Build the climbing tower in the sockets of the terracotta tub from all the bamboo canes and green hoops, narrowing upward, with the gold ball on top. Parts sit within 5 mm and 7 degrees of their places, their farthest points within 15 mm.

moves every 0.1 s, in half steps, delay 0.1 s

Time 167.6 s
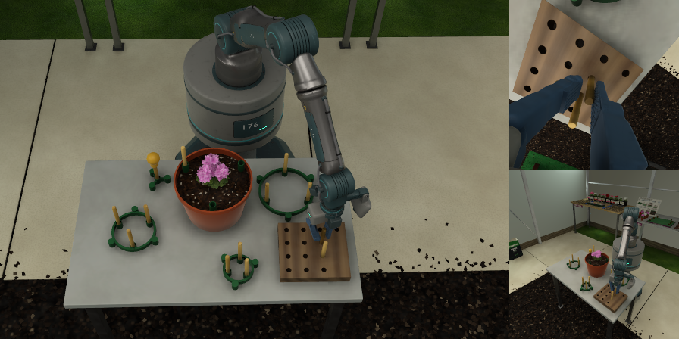C555 R560896471500600500596500528015e530769537

hold
hold
R500488503
R500464503
R493438502
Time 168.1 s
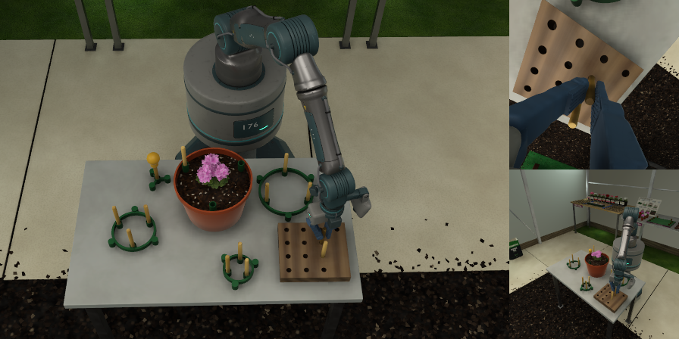C555 R560895472500600500596500528010e530769537

R482418503500502500500
R458416507501506498500
R433422510501508498500
R412434513502508501500
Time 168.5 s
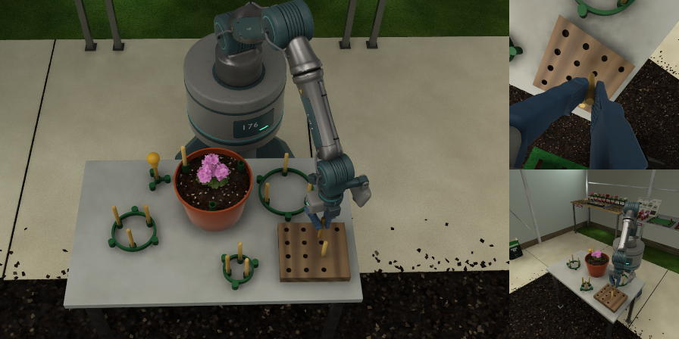C555 R557880472500600500596500527010e525760543

R403440514502508501500
R401446514502510501500
R399450516502510501500
R399452516500510503500
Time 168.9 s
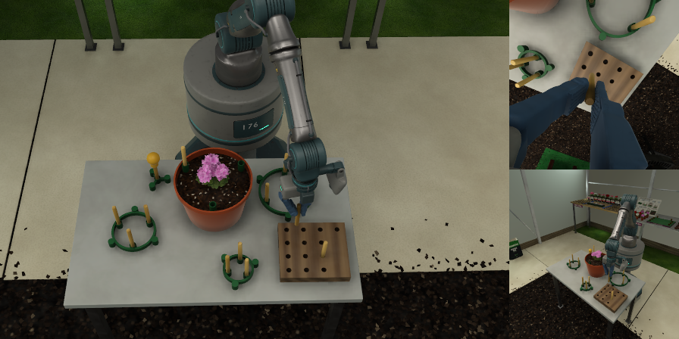C555 R538867474501600500598499521010e514751550

R399452513499508502500
R398452515499508502500
R396454516502510501500
R396456516502510501500
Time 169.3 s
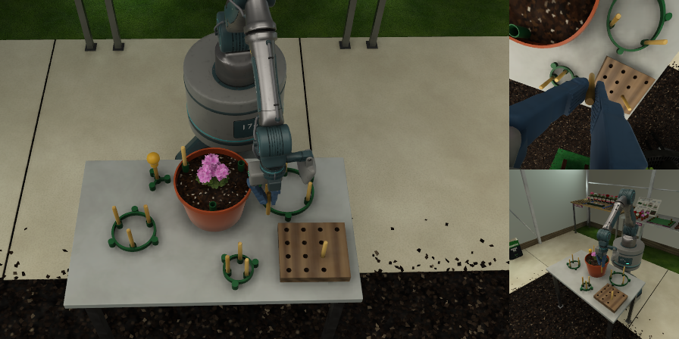C555 R517857477501600500599499515010e504744558

R398458515502510501500
R398464515500508503500
R399476516500508503500
R413496514499508502500
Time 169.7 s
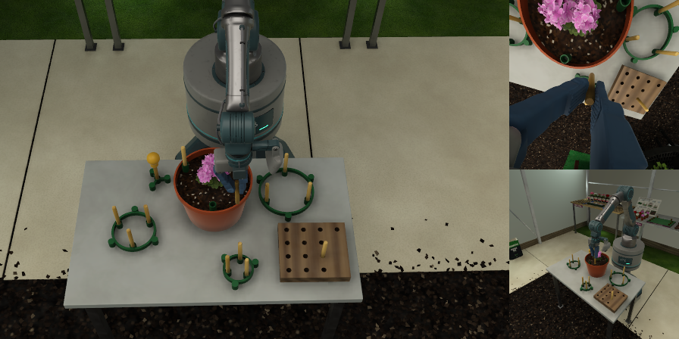C555 R496848479501600500600499508010e496740564

R437520511500506500500
R464528507500504503500
R485518503500502503500
hold
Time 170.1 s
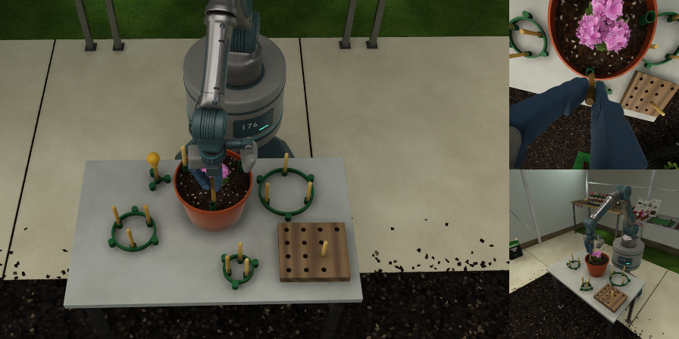C555 R482850481501600500600499503010e490740564

hold
hold
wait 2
R503500503
R505500504
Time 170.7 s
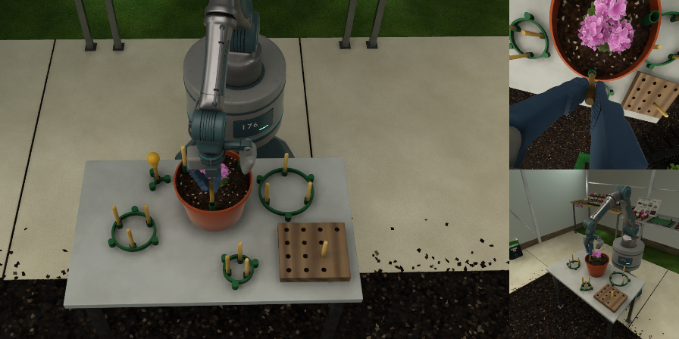C555 R481851481500600500600500503010e490740564

hold
hold
hold
R500510500
R498520499
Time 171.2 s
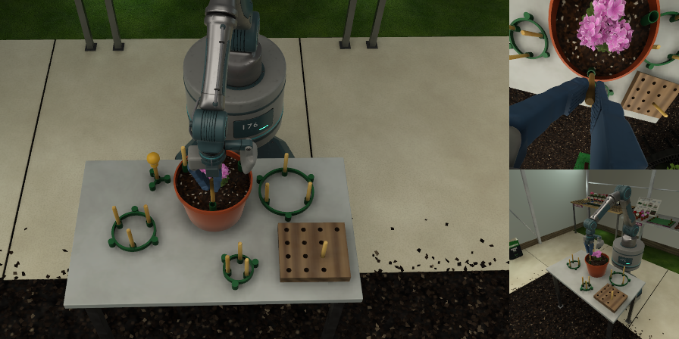C555 R482851481500600500600500503010e491740564

R498534499
R500540500
R500538503
R500534503
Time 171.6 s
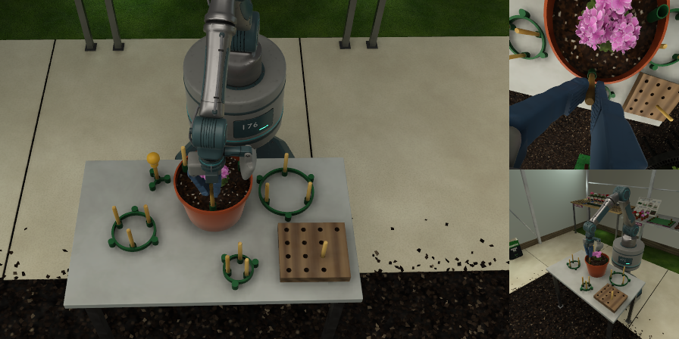C555 R482857481500600500600500503010e490742561

R500534503
R502528501
R502520501
hold
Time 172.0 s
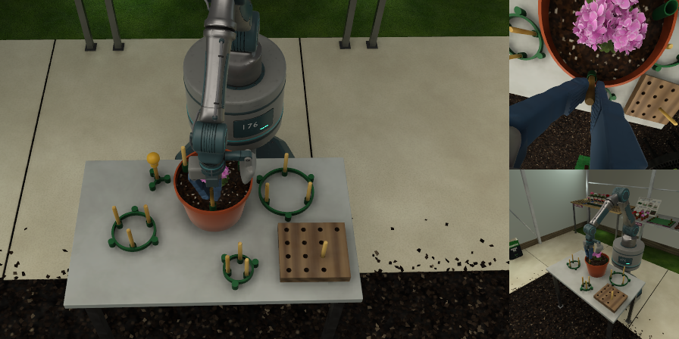C555 R482861481500600500600500503010e490743559

hold
R500508503
R500502503498500499510
R500502503498500499509
hold
R500500503500500500500
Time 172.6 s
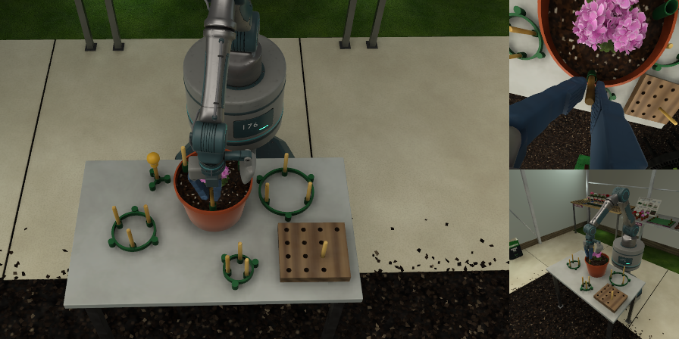C555 R482861481500600500600500503020e490743559

R500498503
R503490503
R507480504
R507456504
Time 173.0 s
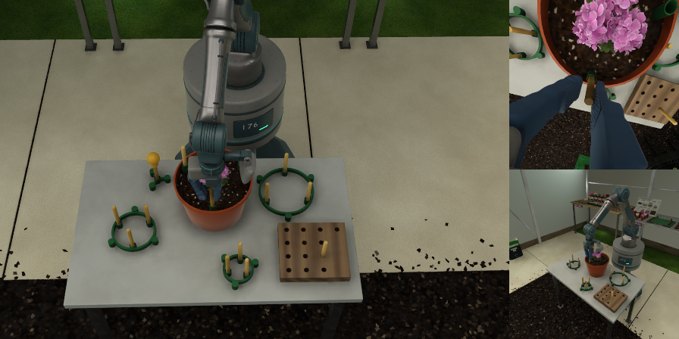C555 R482860481500600500600500503019e490743559

R507434501
R522420495500506500500
R544428490500512500500
R575464481500518500500
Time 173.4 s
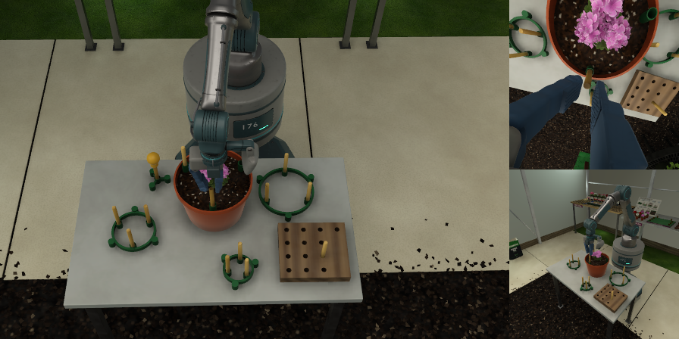C555 R484848480500600500600500502019e491740564

R597502473500522500500
R606532471503522500500
R605540472500522500500
R602546473498522499500
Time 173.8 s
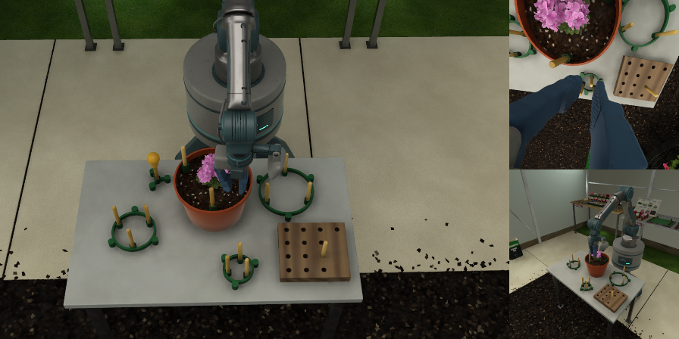C555 R501846475500600501599500487019e498742561

R601550474498522499500
R600554473498522499500
R600556473498524499500
R598556474498524499500
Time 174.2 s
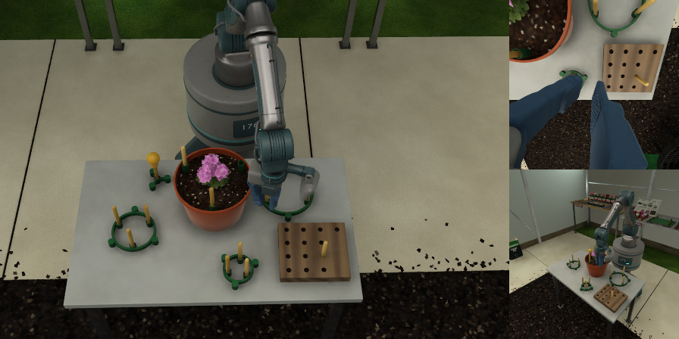C555 R522855469499600501596501472019e507748552

R597558473498522499500
R597560473498522499500
R594562473500522497500
R590562475500522497500
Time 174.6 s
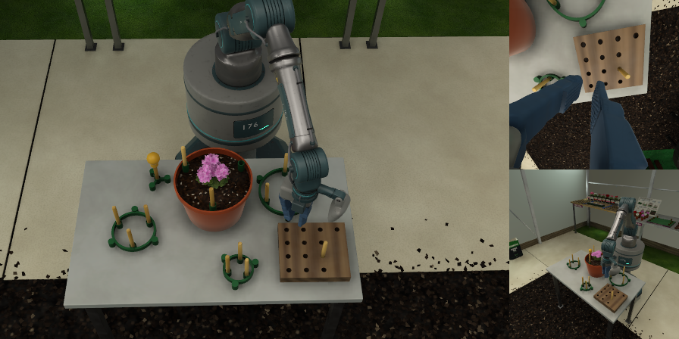C555 R542867464499600501590501457019e517757543

R580562478498520499500
R562558484498516499500
R542550490498512499500
R519530495498508499500
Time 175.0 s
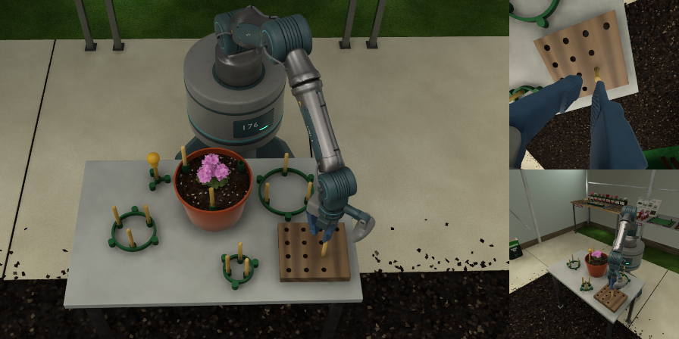C555 R558879459499600501583501444019e527769536

R506512499
hold
hold
hold
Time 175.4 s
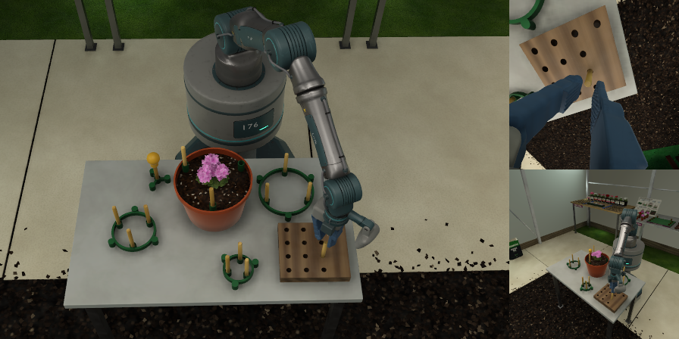C555 R561883458500600501581501441019e528772534

hold
R496500502
hold
hold
hold
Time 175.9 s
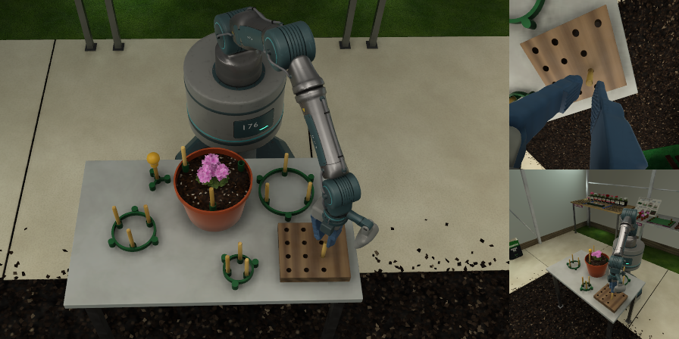C555 R561883458500600500581500441019e528772535

R500526503
R502548504
R502560504
R500550503
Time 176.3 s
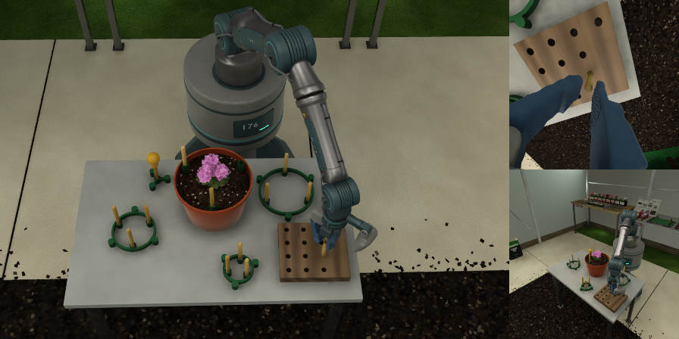C555 R561889459500600501581501441019e529774533

R496536505
R495522503
R495510503
hold
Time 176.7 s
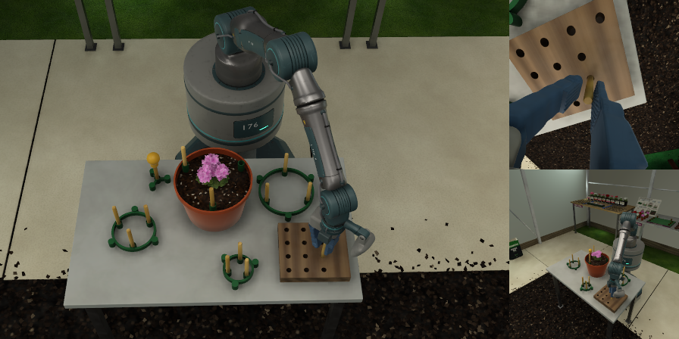C555 R560896459500600500581501441019e530777531

hold
R502500501498500499481
hold
hold
hold
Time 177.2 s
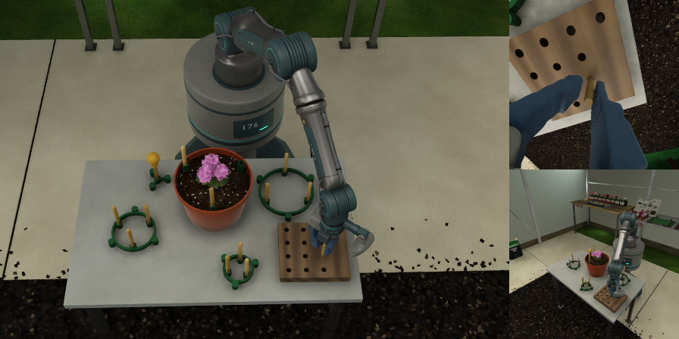C555 R560896459500600500581500441019e529777531

hold
hold
R499496502
R499476502
R497452503
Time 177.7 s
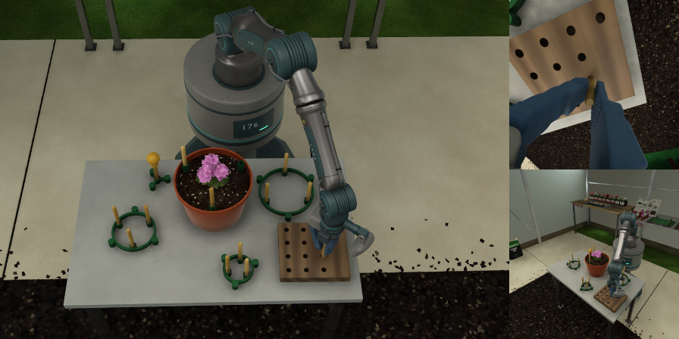C555 R560896459500600500581500441010e529777531

R488426511500502500500
R475414524502506501500
R457416543500510500500
R441430560502512501500
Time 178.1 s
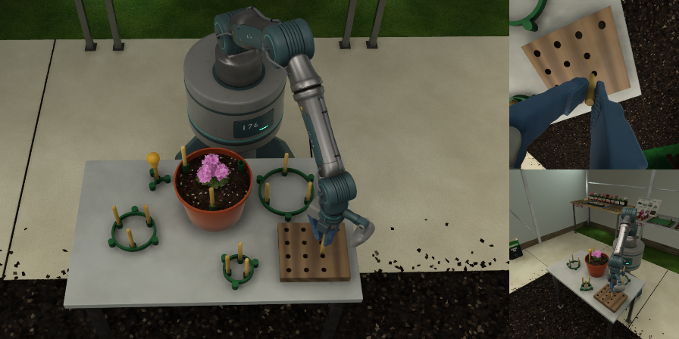C555 R558882461500600500580500440010e527768536

R429440568502514501500
R425444570502514501500
R425448573502514501500
R424450575502514501500
